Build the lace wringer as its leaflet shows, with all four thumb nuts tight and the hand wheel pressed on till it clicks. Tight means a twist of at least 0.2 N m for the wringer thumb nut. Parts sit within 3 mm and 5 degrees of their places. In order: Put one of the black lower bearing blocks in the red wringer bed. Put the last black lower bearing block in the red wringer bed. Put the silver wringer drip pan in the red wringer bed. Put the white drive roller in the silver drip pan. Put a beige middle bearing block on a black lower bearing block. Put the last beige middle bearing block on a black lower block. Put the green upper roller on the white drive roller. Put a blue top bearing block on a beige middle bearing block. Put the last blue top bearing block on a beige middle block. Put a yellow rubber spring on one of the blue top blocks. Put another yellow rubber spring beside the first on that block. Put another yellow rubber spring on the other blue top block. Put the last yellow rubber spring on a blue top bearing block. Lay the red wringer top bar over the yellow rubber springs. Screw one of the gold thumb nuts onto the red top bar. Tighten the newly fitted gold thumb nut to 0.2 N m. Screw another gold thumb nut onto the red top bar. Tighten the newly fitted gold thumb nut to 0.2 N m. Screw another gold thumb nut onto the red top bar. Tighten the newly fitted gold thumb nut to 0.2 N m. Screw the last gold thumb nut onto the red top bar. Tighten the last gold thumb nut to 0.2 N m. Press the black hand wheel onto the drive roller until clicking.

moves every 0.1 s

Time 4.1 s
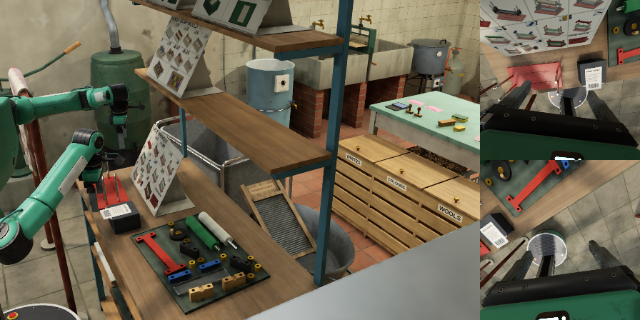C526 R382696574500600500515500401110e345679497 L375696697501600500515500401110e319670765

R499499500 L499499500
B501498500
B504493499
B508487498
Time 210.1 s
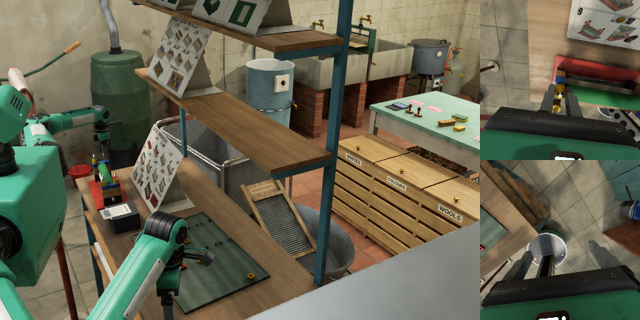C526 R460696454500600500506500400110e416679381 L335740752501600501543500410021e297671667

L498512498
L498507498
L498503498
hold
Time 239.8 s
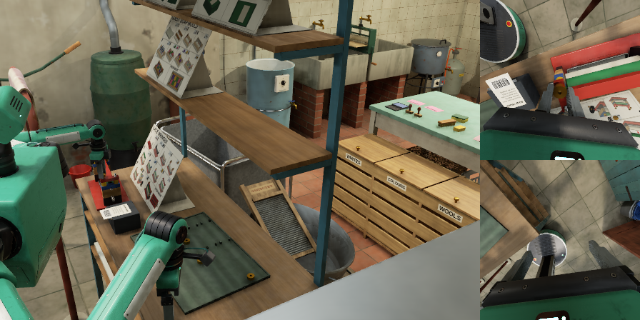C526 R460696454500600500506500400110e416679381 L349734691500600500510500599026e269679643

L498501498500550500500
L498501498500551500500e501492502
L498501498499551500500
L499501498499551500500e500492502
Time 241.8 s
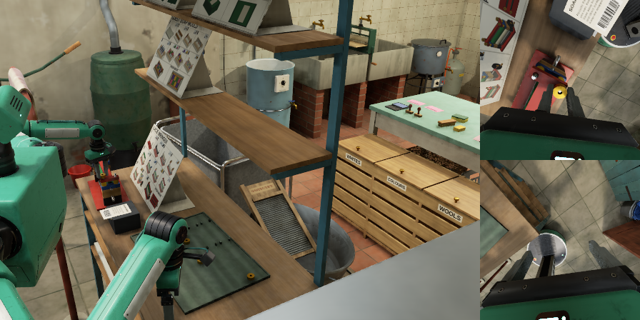C526 R460696454500600500506500400110e416679381 L349734691501600500421501438026e269663646

L498501498500551500500
L498501498500551500500e501497501
L498501498500551500500
L498501498500552500500e501496501
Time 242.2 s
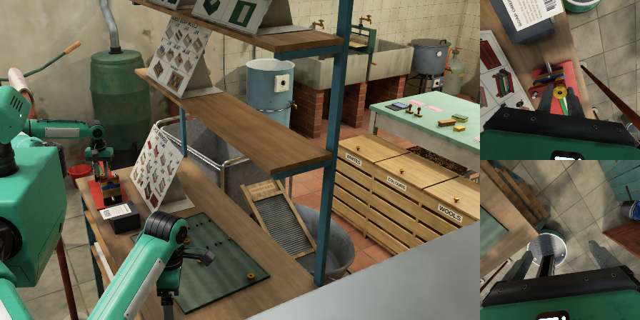C526 R460696454500600500506500400110e416679381 L349734691500600500401500512026e269662646

L498501498500551500500e500499500
L498501499499547500500
L498501498499530500500
hold
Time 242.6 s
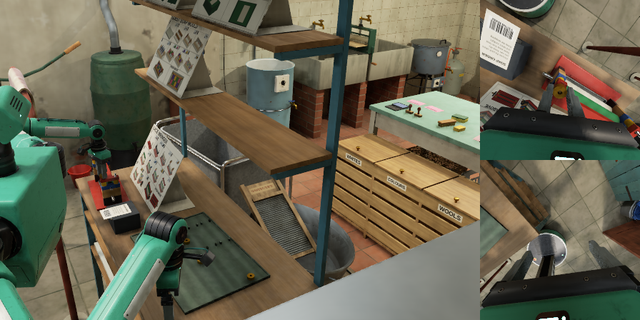C526 R460696454500600500506500400110e416679381 L349734691500600500428500569026e269660646

L498501498500501500500
hold
L499499499500500500500
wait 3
L498500499500493500515
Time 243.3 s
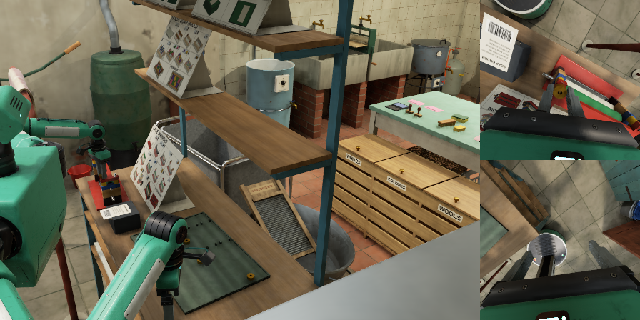C526 R460696454500600500506500400110e416679381 L349734691500600501429500571026e269660646

L498501498500485500509
L499501499500469500500e501502501
L499499500500454500500e500505500
L499499500500448500500
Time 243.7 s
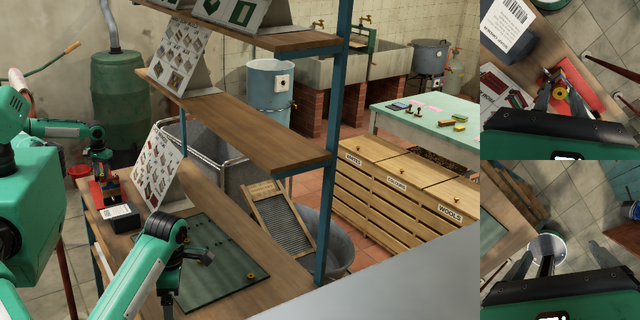C526 R460696454500600500506500400110e416679381 L348735691500600500405500532035e269661646

L499499499500446500500e500505500
L499499499500446500500
L499499499500446500500e501504501
L499499499500446500500e501507500
